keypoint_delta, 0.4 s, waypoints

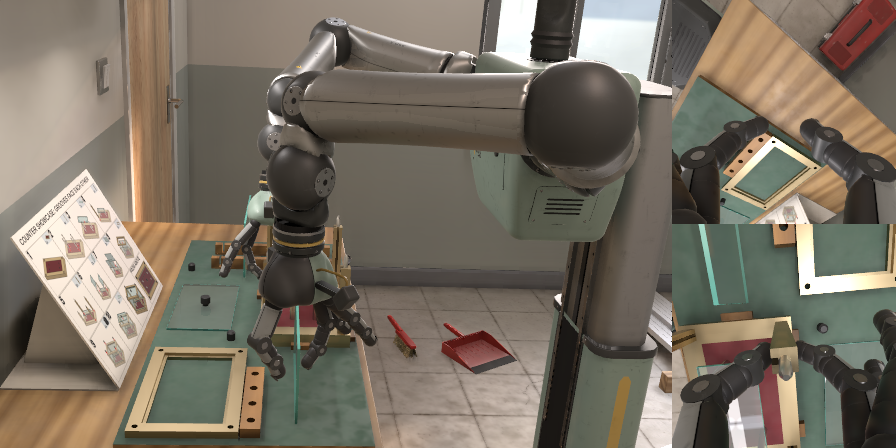R -97 502 1210, -4 96 -26, -100 -5 -5, 12, tips 0 -16 144, 23 78 145, 0 14 146, -23 78 145. L -29 437 775, 0 100 1, -79 0 -62, 26, tips 0 23 145, 23 -102 129, 0 -21 146, -23 -99 132. Base. Camera 656, 2 32 95, 100 -5 0

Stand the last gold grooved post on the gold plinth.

R500508501489499498512501499t500518492i500500500m500473486r500500500 L500500500t500500500i500500500m500499500r500496496 B500500500
